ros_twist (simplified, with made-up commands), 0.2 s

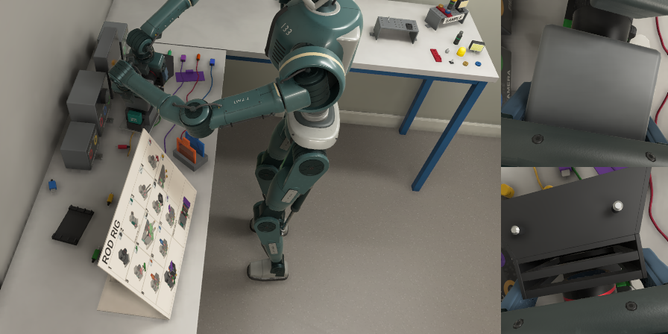R 540 -98 109, -6 -38 -92, -99 17 0, 89. L 562 25 102, -8 -45 -89, -99 17 0, 82. Base. Camera 244 1196 1226, -5 -63 -77, -99 -5 10

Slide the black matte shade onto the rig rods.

right_twist: {linear: {x: -0.002, y: -0.014, z: 0.000}, angular: {x: -0.07, y: 0.02, z: 0.01}}
right_gripper: {position: 0.102}
left_twist: {linear: {x: 0.000, y: 0.000, z: 0.000}, angular: {x: 0.00, y: 0.00, z: 0.00}}
left_gripper: {position: 0.069}
cmd_vel: {linear: {x: 0.000, y: 0.000}, angular: {z: 0.00}}
